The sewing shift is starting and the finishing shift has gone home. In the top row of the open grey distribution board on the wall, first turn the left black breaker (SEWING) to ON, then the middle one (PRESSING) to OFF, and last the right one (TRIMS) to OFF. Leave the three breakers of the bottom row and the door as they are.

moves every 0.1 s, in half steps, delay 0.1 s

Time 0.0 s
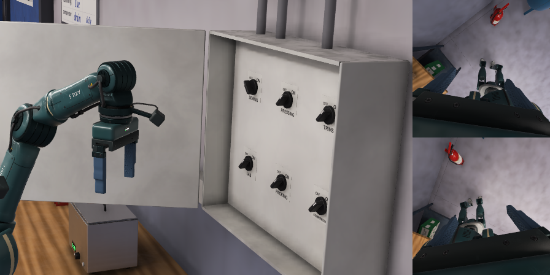C514 R418606478501600499463500407110e352588482 L460607584500600500464500407110e409588627

hold
R500494500 L500494500
R500480500e500482500 L500480500e500482500
R500464500e500464500 L500464500e500464500
R500452500e502454501 L500452500e501454498
R500448500e504454509 L500448500e496454491
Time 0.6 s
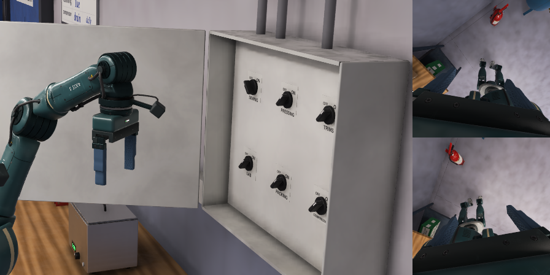C514 R418601478501600499464500407110e353585482 L460602584500600500464500407110e409585626

R500452500e502454509 L500452500e498454493
R500458500e499458498 L500458500e499458502
R500468500e494460490 L500468500e501460511
R500484500e494472492 Le501472511
hold
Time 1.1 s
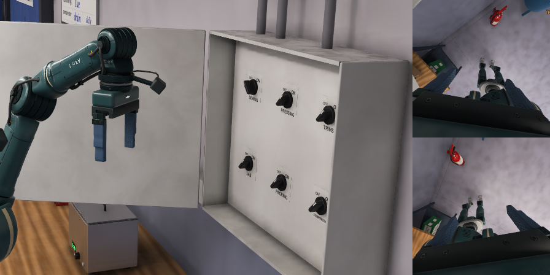C514 R418590478501600499463500407110e353573482 L460591584500600500464500407110e409573626

hold
L500498500
hold
L501500502500500500460
L513502514501492496460
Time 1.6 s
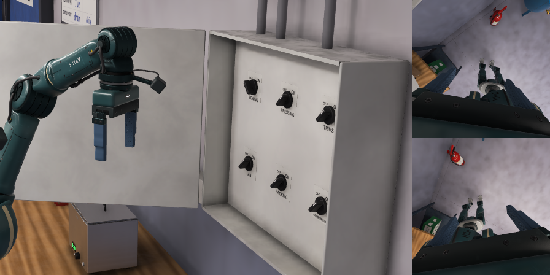C514 R418590478501600499463500407110e352572481 L460591584500600500464500407110e409572627

L527506532505482489460e508508525
L548512559508468479460e516518548
L570518585508456469460e522528566
L586516604507448460465e523536577
L590512611506444454500e522544580
